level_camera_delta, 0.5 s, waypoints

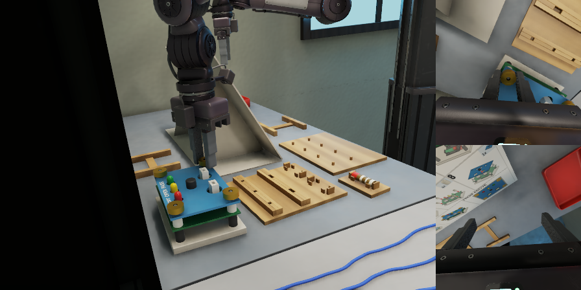R 15 110 1054, 0 100 0, 10 0 99, 110. L -48 244 570, 0 100 0, 70 0 -72, 25. Base. Camera 322, -3 36 93, 100 9 0

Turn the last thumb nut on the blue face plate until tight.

R500500500 L501499499501633500475 B500500500
